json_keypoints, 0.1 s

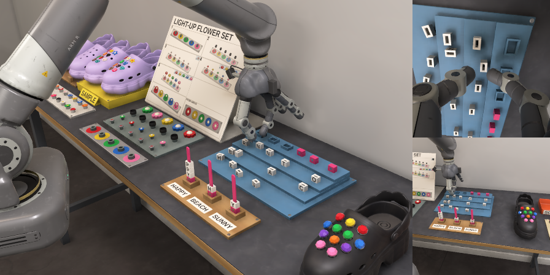R 643 215 68, 0 0 -100, 91 42 0, 16, tips 0 -21 176, 30 123 158, 0 18 178, -30 125 157. Base. Camera 277 -920 666, 18 87 -45, 97 -23 -7
{"arm": {"points": [643.3, 215.5, 188.1, 626.9, 207.6, 68.2, 659.2, 222.7, 68.1], "thumb": [0.0, -20.9, 176.1], "index": [30.3, 123.4, 158.3], "middle": [0.0, 18.1, 178.0], "ring": [-30.3, 125.0, 156.6]}, "base": [0.0, 0.0, 0.000]}

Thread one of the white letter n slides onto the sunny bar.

{"arm": {"points": [640.9, 212.7, 182.5, 624.6, 204.6, 62.5, 656.8, 220.1, 62.4], "thumb": [0.0, -20.3, 175.7], "index": [30.3, 125.2, 157.0], "middle": [0.0, 18.3, 178.1], "ring": [-30.3, 124.6, 157.1]}}
